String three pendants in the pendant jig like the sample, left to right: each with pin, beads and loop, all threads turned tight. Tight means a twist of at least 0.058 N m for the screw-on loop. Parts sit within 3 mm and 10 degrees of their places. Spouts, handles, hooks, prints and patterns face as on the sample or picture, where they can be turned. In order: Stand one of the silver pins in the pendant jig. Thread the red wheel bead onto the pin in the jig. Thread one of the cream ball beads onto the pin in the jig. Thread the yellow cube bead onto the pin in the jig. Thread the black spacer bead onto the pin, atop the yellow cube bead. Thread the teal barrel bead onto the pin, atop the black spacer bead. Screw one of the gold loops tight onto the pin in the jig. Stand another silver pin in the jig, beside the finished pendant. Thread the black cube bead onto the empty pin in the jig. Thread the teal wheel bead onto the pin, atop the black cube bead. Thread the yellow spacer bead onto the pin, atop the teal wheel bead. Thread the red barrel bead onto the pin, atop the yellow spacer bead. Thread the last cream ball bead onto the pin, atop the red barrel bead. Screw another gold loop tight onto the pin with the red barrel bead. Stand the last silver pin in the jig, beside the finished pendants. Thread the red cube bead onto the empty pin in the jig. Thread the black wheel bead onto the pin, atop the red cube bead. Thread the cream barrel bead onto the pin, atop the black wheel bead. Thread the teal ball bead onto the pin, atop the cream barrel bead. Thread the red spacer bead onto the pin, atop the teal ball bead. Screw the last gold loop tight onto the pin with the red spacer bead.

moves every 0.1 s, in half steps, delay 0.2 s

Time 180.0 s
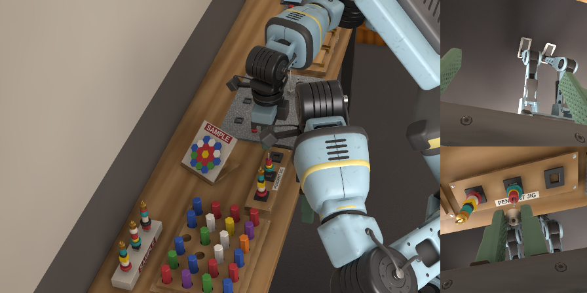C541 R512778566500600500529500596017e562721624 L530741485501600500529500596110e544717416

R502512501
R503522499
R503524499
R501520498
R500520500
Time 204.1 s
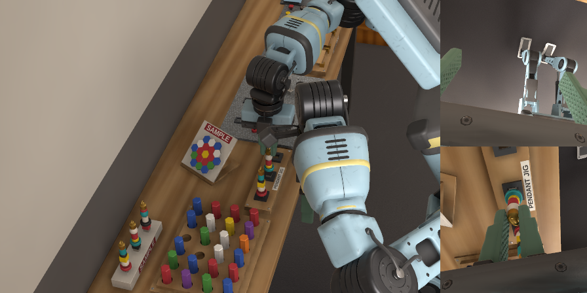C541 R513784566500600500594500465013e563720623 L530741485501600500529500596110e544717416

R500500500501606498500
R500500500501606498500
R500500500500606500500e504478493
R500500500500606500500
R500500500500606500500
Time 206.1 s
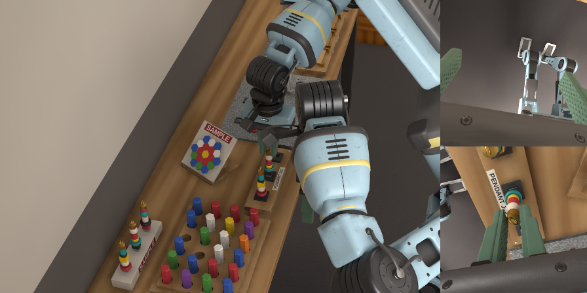C541 R513784566500600500406500535022e566704615 L530741485501600500529500596110e544717416

R500500500500484500500
R500500500500442500500
R500500500500408500500
R500500500497396501500
R500500500498394499500
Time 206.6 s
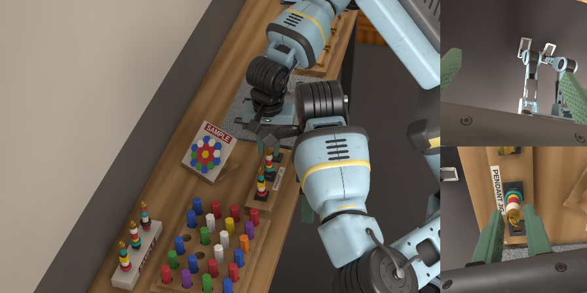C541 R513784566500600500400500506023e565705616 L530741485501600500529500596110e544717416

R500500500500394500500e499514510
R500500500499396502500
R500500500499394502500
R500500500500394500500
R500500500500394500500
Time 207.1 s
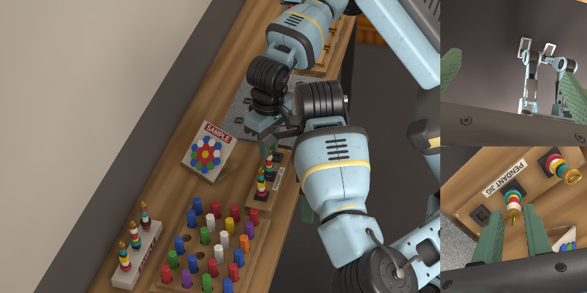C541 R513784566500600500441500419023e564710620 L530741485501600500529500596110e544717416

R500500500500396500500
R500500500500396500500
R500500500499394502500e499508504
R500502500499394502500
R500500500500394500500
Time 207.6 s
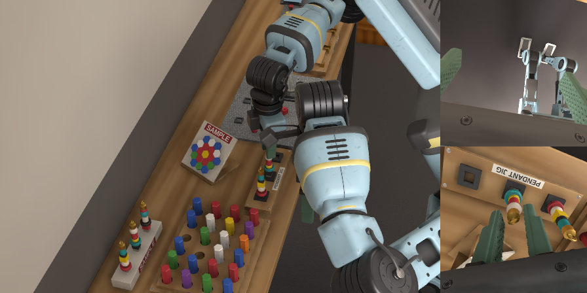C541 R513784566500600500537500407023e563716622 L530741485501600500529500596110e544717416

R500500500500394500500
R500500500500396500500
R500500500500396500500
R500500500500394500500e501508504
R500500500500392500500
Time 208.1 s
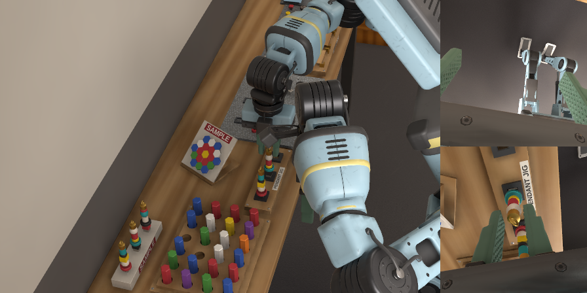C541 R513784566500600500598500481023e562720623 L530741485501600500529500596110e544717416

R501500498500394500500
R500502500498396499500
R500500500498396499500
R500500500499394502500e499506504
R500500500499394502500
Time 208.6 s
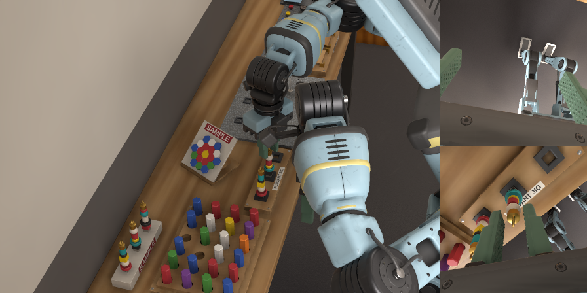C541 R513784566500600500568500573023e562724624 L530741485501600500529500596110e544717416

R500500500500394500500
R500500500500412500500
R500500500500452500500
R500498500500486500500
hold
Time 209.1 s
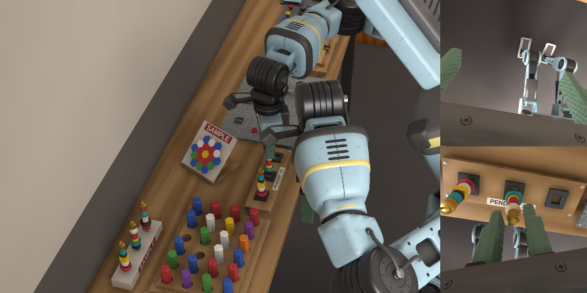C541 R513784566500600500486500599023e562727625 L530741485501600500529500596110e544717416

hold
R500500500500500500477
hold
hold
hold
R500500500500518500500
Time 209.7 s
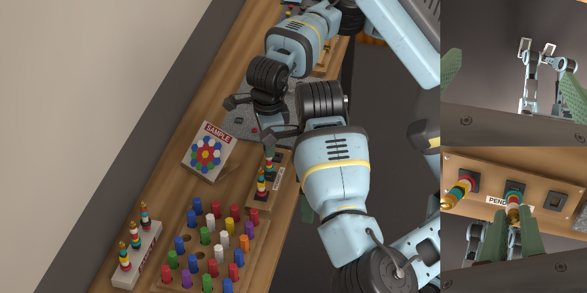C541 R513784566500600500483500599014e562727625 L530741485501600500529500596110e544717416

R500500500500558500500
R500500500500592500500e501484498
R500500500500604500500
R500500500501604498500
R500500500501606498500
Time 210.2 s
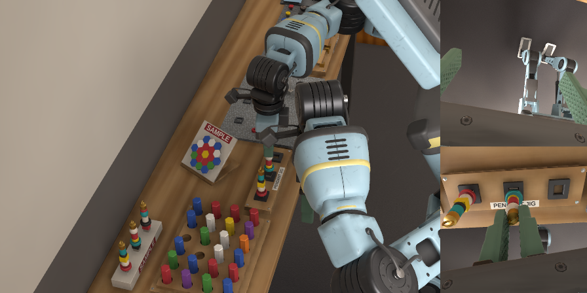C541 R513784566500600500523500597013e562725625 L530741485501600500529500596110e544717416

R500500500500606500500
R500500500500606500500
R500500500501606498500e502482494
R500500500501606498500
R501500498502606501500
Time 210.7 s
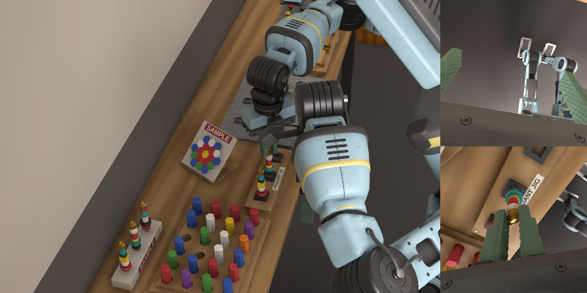C541 R513784566500600500594500533013e562723624 L530741485501600500529500596110e544717416

R501502498500606500500
R500502500500606500500
R500500500500606500500
R500500500501606498500e504482495
R500502500498606499500
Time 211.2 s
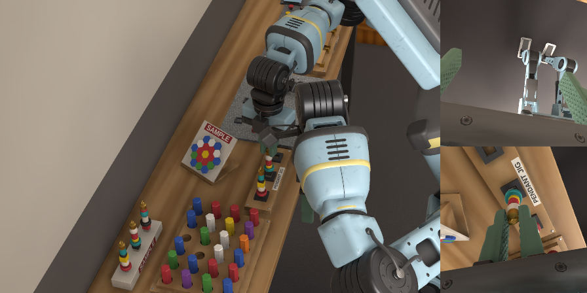C541 R513784566500600500578501438013e563719623 L530741485501600500529500596110e544717416

R500502500500606500500
R500502500500606500500
R500502500500606500500
R500502500501606498500e504478489
R500502500501606498500
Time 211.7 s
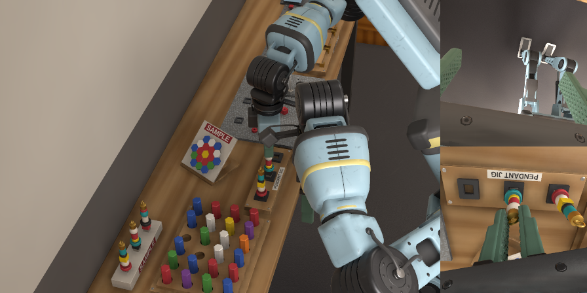C541 R513784566500600500490500401013e563715622 L530741485501600500529500596110e544717416

R500502500500606500500
R500502500500606500500
R500502500500606500500
R501502498500606500500
R501502498500606500500
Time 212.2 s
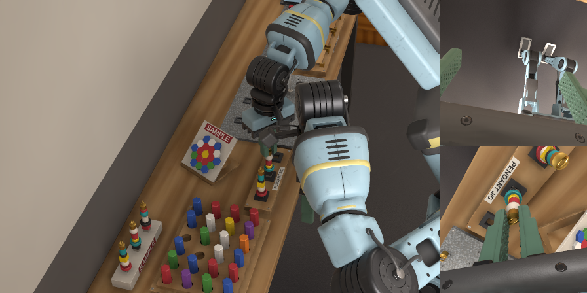C541 R513784566500600500410500456013e564709619 L530741485501600500529500596110e544717416

R500502500500588500500e505478485
R500502500498548499500
hold
hold
R500502500500500500510
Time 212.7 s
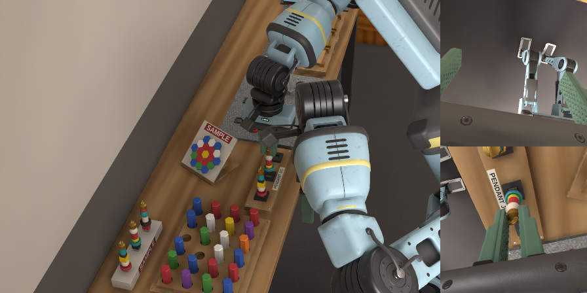C541 R513784566500600500406500535013e566704615 L530741485501600500529500596110e544717416

hold
hold
hold
R498498499500496500500
R498498499500462500500
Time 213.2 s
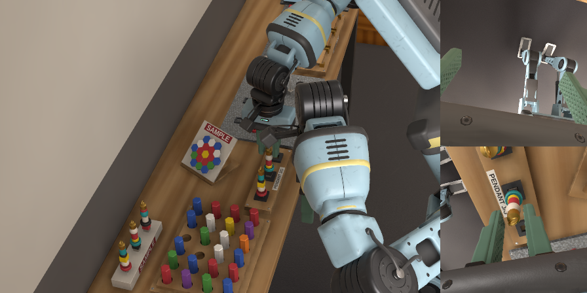C541 R513784566500600500407500536023e565704615 L530741485501600500529500596110e544717416

R500500500500420500500
R500500500500398500500
R500500500500392500500
R500500500499392502500
R500500500499392502500
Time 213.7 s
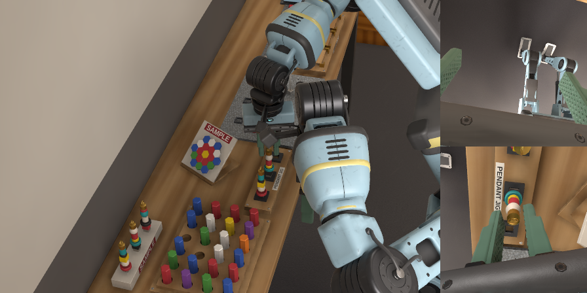C541 R513784566500600500401500486023e565707618 L530741485501600500529500596110e544717416

R502500501500392500500e498514508
R500500500500392500500
R501500498500392500500
R500500500500394500500
R500500500500392500500
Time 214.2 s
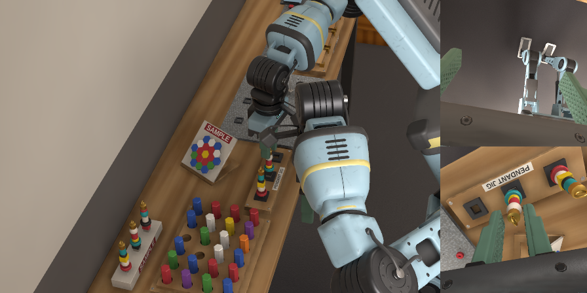C541 R513784566500600500462500408023e564713621 L530741485501600500529500596110e544717416

R500502500500392500500
R500500500500392500500e499510504
R500500500498392499500
R500500500500394500500
R500502500499394502500
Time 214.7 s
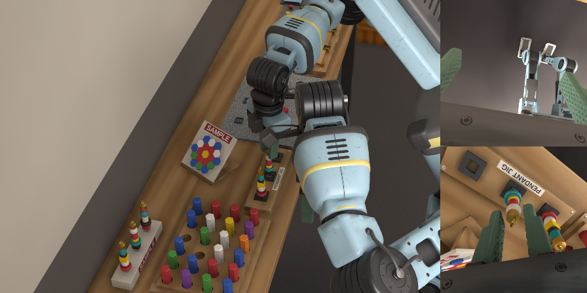C541 R513784566500600500559500419023e563718622 L530741485501600500529500596110e544717416

R500500500499390502500
R500500500500390500500
R500500500500394500500e499508502
R500500500500394500500
R500500500500392500500
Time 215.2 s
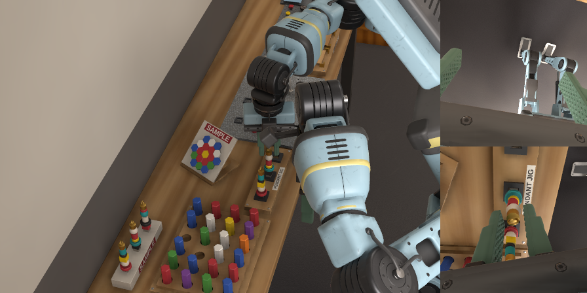C541 R513784566500600500600500509023e562722624 L530741485501600500529500596110e544717416

R500500500500392500500
R500500500500392500500e499506502
R500500500500392500500
R500500500500392500500
R500500500500392500500
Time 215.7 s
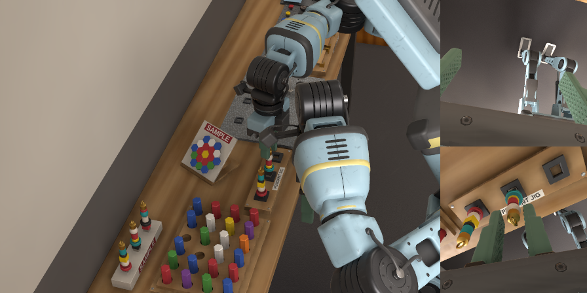C541 R513784566500600500544500590023e562725624 L530741485501600500529500596110e544717416

R500500500500392500500
R500500500500396500500e501504503
R500502500500428500500
R500500500500472500500
hold
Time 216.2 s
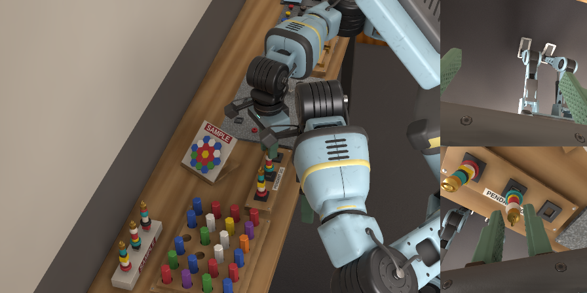C541 R513784566500600500455500589023e562727625 L530741485501600500529500596110e544717416

hold
R500500500500500500477
hold
hold
hold
R500500500500504500500
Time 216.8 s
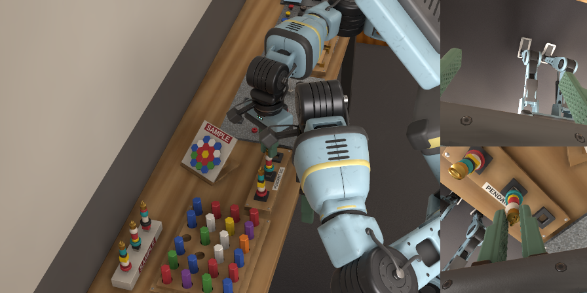C541 R513784566500600500436500577014e562728625 L530741485501600500529500596110e544717416

R500500500500538500500
R500500500500582500500
R500500500500602500500
R500500500500606500500e501486498
R500500500500608500500
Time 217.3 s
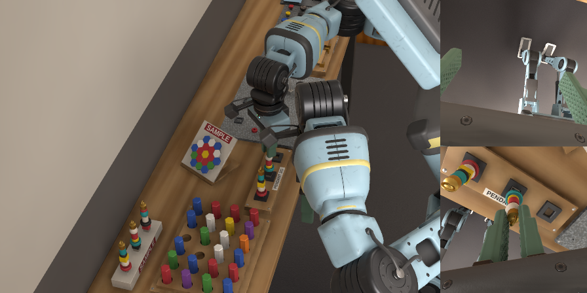C541 R513784566500600500463500593013e562727625 L530741485501600500529500596110e544717416

R500500500501610498500
R500500500501610498500
R500500500500610500500
R500500500500610500500e501484496
R500500500501610498500
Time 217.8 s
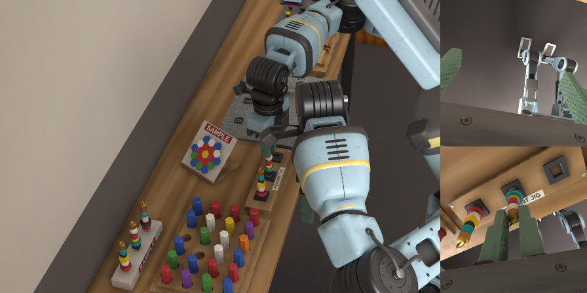C541 R513784566500600500561500579013e562725624 L530741485501600500529500596110e544717416

R500500500501608498500
R500500500500608500500
R502500501500610500500
R500500500500610500500
R501500498501608498500e502480492
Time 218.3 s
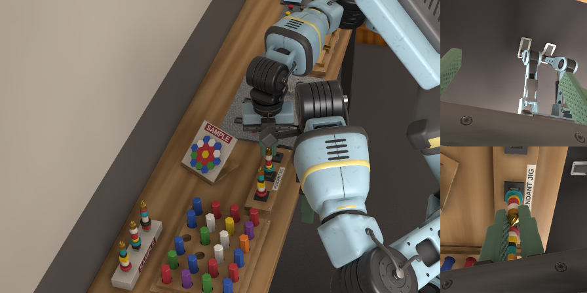C541 R512784566500600500599500487013e562721624 L530741485501600500529500596110e544717416

R501500498501610498500
R500500500500610500500
R500500500500608500500
R500500500500608500500
R500500500500610500500
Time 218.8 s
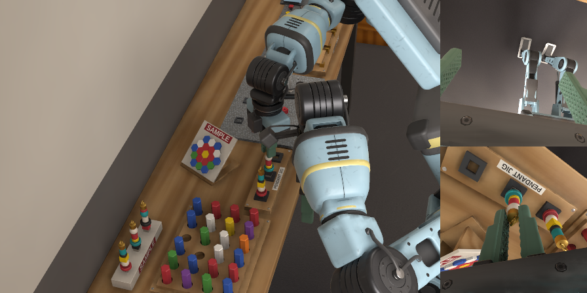C541 R513784566500600501539501408013e563717622 L530741485501600500529500596110e544717416

R500500500500610500500e506476494
R500500500500612500500
R501502498500610500500
R500502500500606500500
R498502499500572500500
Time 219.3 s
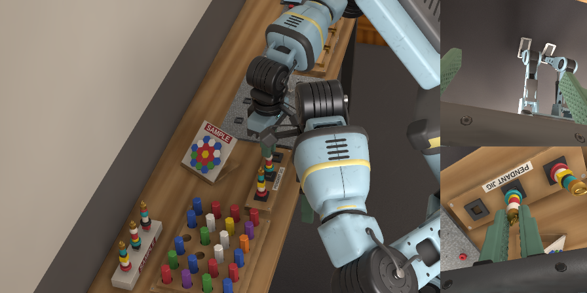C541 R513784566500600500440500420013e564712620 L530741485501600500529500596110e544717416

R498502499500528500500
hold
hold
R500500500500500500510
R500500500500500500508
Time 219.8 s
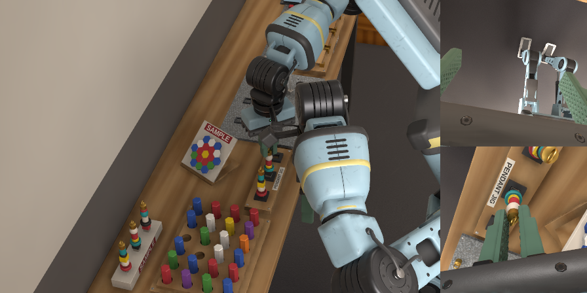C541 R513784566500600500408500461013e564710619 L530741485501600500529500596110e544717416

hold
hold
R500496500
R500484500
R499468502
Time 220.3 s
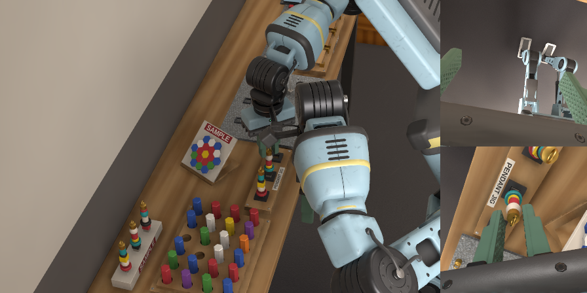C541 R513784566500600500408500461021e564710619 L530741485501600500529500596110e544717416

R502450507500498500500
R503442518499490502500
R508452534500478500500
R512466548500464500500
R511478556500446500500
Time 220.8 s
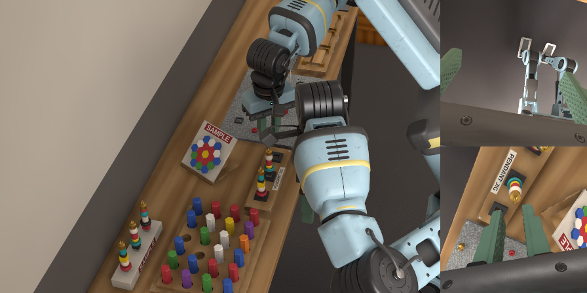C541 R513772569499600500410500456021e567705621 L530741485501600500529500596110e544717416

R514484561500432500500e524502550
R514492561500422500500e525508552
R513496563500414500500e525514552
R514500561500412500500
R513504563500412500500
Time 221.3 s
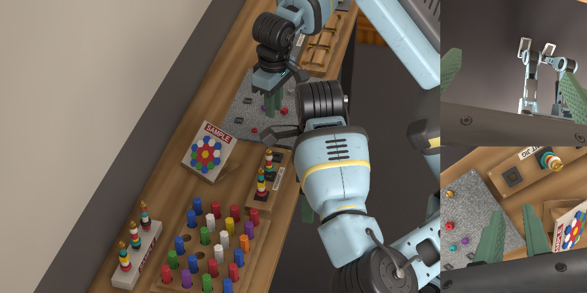C541 R517768585499600500451500413021e573705634 L530741485501600500529500596110e544717416

R514504561500412500500
R516506562500410500500
R516506562500410500500e529518541
R513506563500412500500e530514537
R514506561500412500500
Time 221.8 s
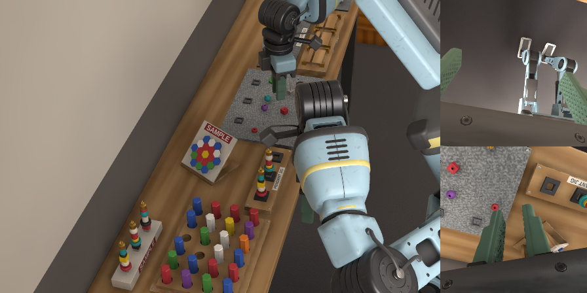C541 R521769602500600500533500406021e581711648 L530741485501600500529500596110e544717416

R514506561500412500500
R513506563502410501500
R513508563500410500500
R514508561500412500500e533514528
R514508561500412500500e534512526
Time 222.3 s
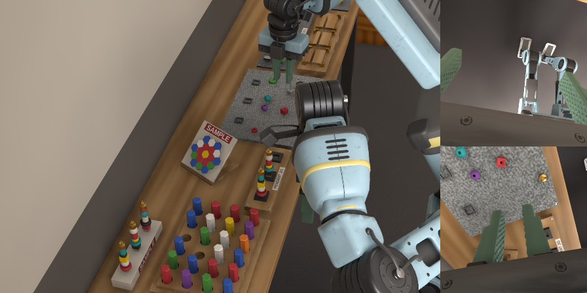C541 R525770619500600500592500462021e589717658 L530741485501600500529500596110e544717416

R514508561500410500500e534518526
R514514561500414500500e531516523
R514516561500422500500
R514520559502434501500
R513528557502448501500
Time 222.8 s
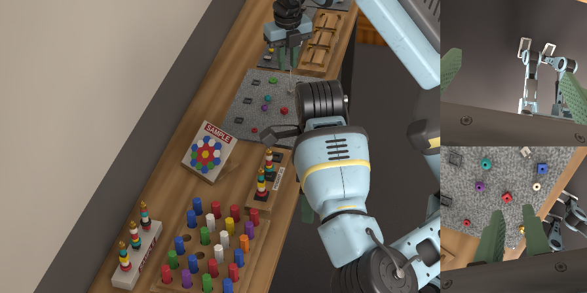C541 R529773636500600500591500541021e598721665 L530741485501600500529500596110e544717416

R510530545500464500500
R506530527500482500500
R502524513500492500500
R501512504
hold
